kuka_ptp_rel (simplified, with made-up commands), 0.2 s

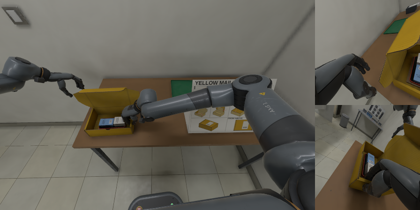R joints 74 39 -93 103 63 -32 20, 509 90 813, -1 0 -100, 34 94 0, 6, tips 16 36 123, 24 55 124, 6 61 125, -14 67 121. L joints 86 70 -122 55 -5 49 109, 675 378 932, -6 -14 -99, -81 58 -3, 52, tips 17 -13 124, 27 -81 124, 6 -81 125, -16 -81 121. Torso joints 625. Base. Head -7 49. Camera 127 -9 1377, 66 -8 -75, -12 -99 0

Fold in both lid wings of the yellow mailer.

R: PTP_REL {A1 -0.02, A2 0.04, A3 0.02, A4 0.07, A5 -0.08, A6 -0.02, A7 0.06}
R: GRIP(5.1)
R: SET_thumb({thumb_x -2.8, thumb_y -14.2, thumb_z 5.1})
R: SET_index({index_x 1.0, index_y 8.0, index_z 3.0})
R: SET_middle({middle_x 0.0, middle_y 5.0, middle_z 2.0})
R: SET_ring({ring_x 0.1, ring_y 4.4, ring_z 1.1})
L: PTP_REL {A1 0.10, A2 0.88, A3 0.22, A4 1.62, A5 -0.18, A6 -1.76, A7 0.40}
L: GRIP(51.8)
